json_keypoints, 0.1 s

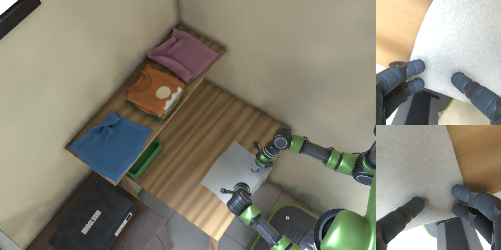R 391 -100 818, 0 0 -100, -34 -94 0, 30, tips 0 -24 146, 12 23 147, -12 23 146. L 390 93 817, 0 0 -100, 35 -94 0, 29, tips 0 23 145, 12 -23 146, -12 -23 146. Base. Camera 260 544 2493, 29 -34 -90, -81 -58 -4
{"right": {"points": [390.4, -100.7, 937.6, 399.3, -77.0, 817.7, 382.6, -123.8, 817.5], "thumb": [0.0, -24.1, 145.6], "index": [11.5, 22.8, 146.6], "middle": [-11.5, 22.6, 146.2]}, "left": {"points": [389.9, 92.4, 937.4, 398.2, 69.6, 817.3, 381.2, 115.8, 817.5], "thumb": [0.0, 23.4, 144.8], "index": [11.5, -23.2, 146.4], "middle": [-11.5, -22.8, 146.4]}, "base": [0.0, 0.0, 0.000]}

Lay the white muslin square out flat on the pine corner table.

{"right": {"points": [390.3, -100.6, 937.3, 399.1, -77.1, 817.4, 382.6, -123.6, 817.2], "thumb": [0.0, -23.5, 145.6], "index": [11.5, 23.6, 146.5], "middle": [-11.5, 22.7, 146.2]}, "left": {"points": [389.8, 92.6, 937.0, 398.4, 68.9, 816.9, 380.8, 116.7, 817.0], "thumb": [0.0, 24.4, 145.8], "index": [11.5, -24.5, 146.7], "middle": [-11.5, -23.0, 146.5]}, "base": [-0.1, 0.0, 0.000]}
